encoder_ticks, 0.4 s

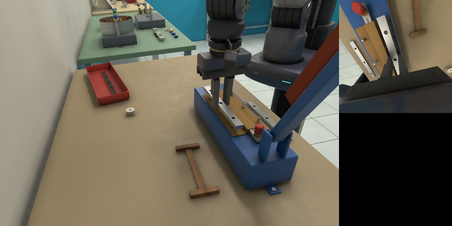R joints -10 44 75 0 62 -51, 564 89 106, 0 0 -100, 87 -49 0, 17. Torso joints 496. Base. Camera 983 391 399, -54 -65 -54, -74 67 -5
1935,2544,2897,2049,2754,1468,17,496,0,0,2048

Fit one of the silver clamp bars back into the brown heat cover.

1934,2548,2901,2049,2744,1468,0,496,0,0,2048
